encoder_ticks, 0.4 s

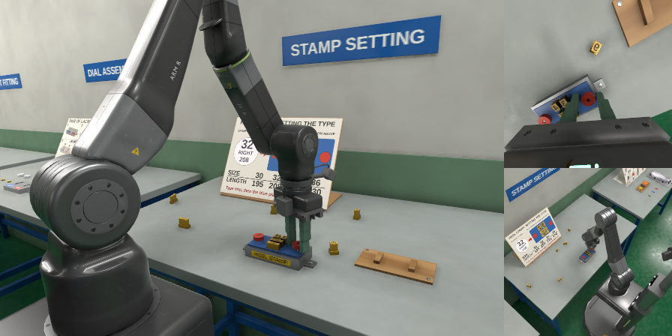R joints 13 41 107 0 31 12, 431 -149 46, 0 0 -100, -41 -91 0, 34. Torso joints 518. Base. Camera -179 -455 392, 80 55 -24, 55 -83 -5
2190,2520,3265,2048,2405,2182,34,518,0,0,2048

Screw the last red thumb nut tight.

2191,2521,3263,2050,2408,1600,34,518,0,0,2048
